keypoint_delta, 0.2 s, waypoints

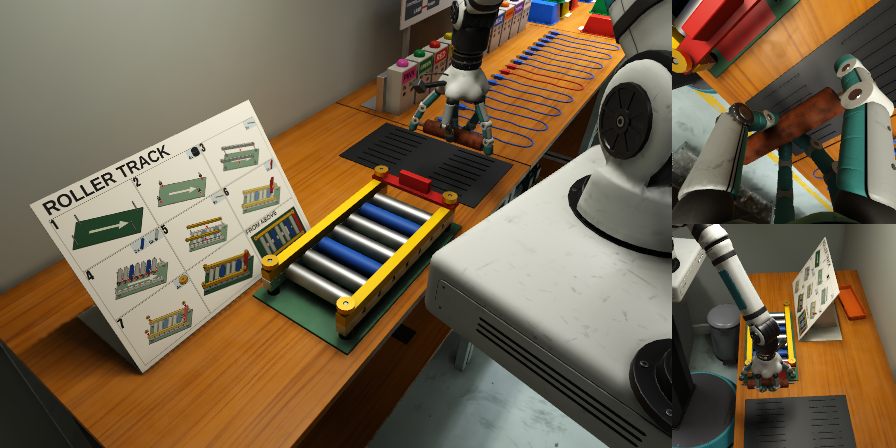R 256 522 965, 0 100 0, 61 0 79, 26, tips 0 -23 146, 89 -29 145, 10 17 145, -10 17 145, -89 -29 145. Base. Camera 662, -1 63 78, 100 1 0

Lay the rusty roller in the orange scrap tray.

R500499499509499513490499489t500535474i500500500m501470484r497473487l499500500 B500500500
